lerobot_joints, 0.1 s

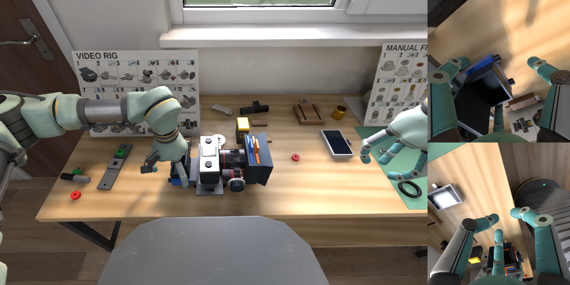R joints 102 79 -90 123 -124 122 52, 358 -399 190, 0 1 -100, -64 77 1, 32, tips 0 -8 147, 28 16 147, -27 16 147. L joints 83 31 -93 112 -132 104 139, 439 109 54, 0 1 -100, 0 100 1, 111, tips 0 64 147, 55 -32 147, -55 -32 147. Torso joints 295. Base. Head -1 49. Camera 103 -3 566, 65 -1 -76, -2 -100 0
{"right_j1.pos": 102.2, "right_j2.pos": 79.0, "right_j3.pos": -89.7, "right_j4.pos": 122.7, "right_j5.pos": -123.6, "right_j6.pos": 122.4, "right_j7.pos": 52.1, "right_grip.pos": 22, "right_thumb_x.pos": 0.0, "right_thumb_y.pos": -8.1, "right_thumb_z.pos": 146.6, "right_index_x.pos": 27.6, "right_index_y.pos": 16.0, "right_index_z.pos": 146.6, "right_middle_x.pos": -27.0, "right_middle_y.pos": 15.9, "right_middle_z.pos": 146.8, "left_j1.pos": 82.6, "left_j2.pos": 31.0, "left_j3.pos": -93.1, "left_j4.pos": 112.3, "left_j5.pos": -131.5, "left_j6.pos": 104.2, "left_j7.pos": 139.3, "left_grip.pos": 78, "left_thumb_x.pos": 0.0, "left_thumb_y.pos": 63.6, "left_thumb_z.pos": 146.6, "left_index_x.pos": 55.2, "left_index_y.pos": -31.8, "left_index_z.pos": 146.6, "left_middle_x.pos": -54.9, "left_middle_y.pos": -31.7, "left_middle_z.pos": 146.5, "t1.pos": 294.9, "forward.pos": 0.0, "left.pos": 0.0, "turn_left.pos": 0.0, "pan.pos": -1.0, "tilt.pos": 49.3}

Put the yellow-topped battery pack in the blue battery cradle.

{"right_j1.pos": 102.2, "right_j2.pos": 79.0, "right_j3.pos": -89.7, "right_j4.pos": 122.7, "right_j5.pos": -123.6, "right_j6.pos": 122.4, "right_j7.pos": 52.1, "right_grip.pos": 23, "right_thumb_x.pos": 0.0, "right_thumb_y.pos": -8.1, "right_thumb_z.pos": 147.2, "right_index_x.pos": 27.3, "right_index_y.pos": 16.2, "right_index_z.pos": 146.4, "right_middle_x.pos": -26.5, "right_middle_y.pos": 16.2, "right_middle_z.pos": 147.0, "left_j1.pos": 85.7, "left_j2.pos": 31.5, "left_j3.pos": -91.8, "left_j4.pos": 113.3, "left_j5.pos": -129.1, "left_j6.pos": 106.7, "left_j7.pos": 138.3, "left_grip.pos": 78, "left_thumb_x.pos": 0.0, "left_thumb_y.pos": 63.7, "left_thumb_z.pos": 146.5, "left_index_x.pos": 55.7, "left_index_y.pos": -32.3, "left_index_z.pos": 146.8, "left_middle_x.pos": -55.8, "left_middle_y.pos": -32.5, "left_middle_z.pos": 146.9, "t1.pos": 294.9, "forward.pos": 0.0, "left.pos": -0.1, "turn_left.pos": 0.0, "pan.pos": -1.0, "tilt.pos": 49.2}
